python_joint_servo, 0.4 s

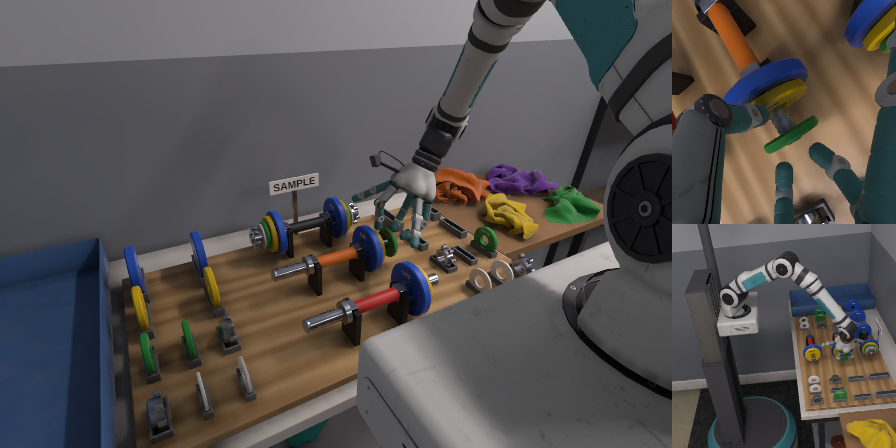R joints 26 53 88 31 57 43, 593 -135 123, -1 48 -88, 1 -88 -48, 51, tips 0 -34 146, 112 -36 130, 19 27 147, -19 27 147, -111 -36 130. Torso joints 777. Base. Camera -9 324 561, 76 -41 -50, -46 -89 1
arm.servo_j([0.446, 0.924, 1.534, 0.540, 0.990, 0.747])
arm.gripper.move(0.051)
arm.move_thumb(0.000, -0.034, 0.146)
arm.move_index(0.112, -0.036, 0.130)
arm.move_middle(0.019, 0.027, 0.147)
arm.move_ring(-0.019, 0.027, 0.147)
arm.move_little(-0.111, -0.036, 0.130)
torso.move(0.777)
base.move(0.000, 0.000, 0.000)

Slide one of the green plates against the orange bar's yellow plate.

arm.servo_j([0.535, 1.069, 1.367, 0.698, 1.283, 0.620])
arm.move_thumb(0.000, -0.034, 0.147)
arm.move_index(0.113, -0.036, 0.130)
arm.move_little(-0.113, -0.036, 0.130)
